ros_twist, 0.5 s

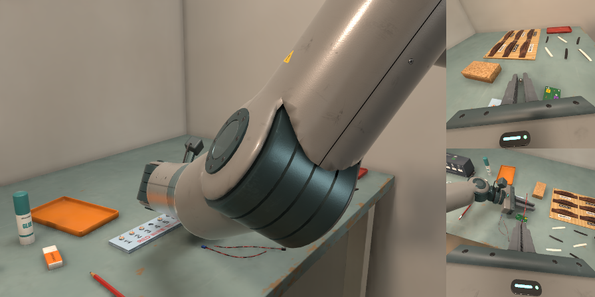R 447 312 974, 45 48 -75, 70 -71 -3, 2. L 610 397 817, 72 -53 -46, -59 -81 0, 15. Camera -168 605 1167, 92 -27 -28, -28 -96 -1

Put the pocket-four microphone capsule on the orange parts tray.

right_twist: {linear: {x: 0.000, y: 0.000, z: 0.000}, angular: {x: 0.00, y: 0.00, z: 0.00}}
right_gripper: {position: 0.000}
left_twist: {linear: {x: 0.009, y: -0.007, z: 0.001}, angular: {x: 0.40, y: 0.55, z: -0.02}}
left_gripper: {position: 0.015}
